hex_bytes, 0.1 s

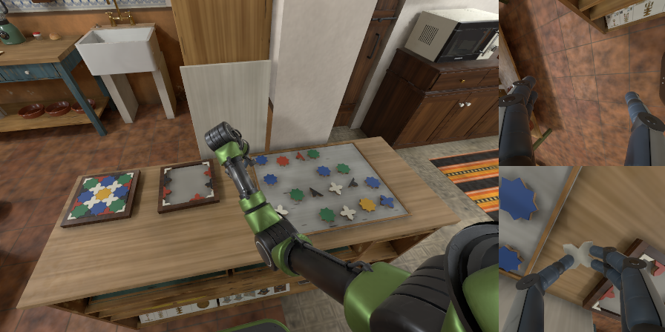R -39 630 543, -1 100 -1, -66 -1 -75, 23, tips 0 -20 145, 12 19 147, -12 20 146. L -508 849 -52, -44 90 4, 89 44 -9, 126, tips 0 75 145, 12 -74 147, -12 -74 146. Base. Head -12 47. Camera 1499, 0 73 68, 100 0 0

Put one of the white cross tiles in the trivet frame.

6FF9228027F17F37B0EFE8007E680080080080080080D8007FE7FE805800800800000800800800800800800800800800800800800800800
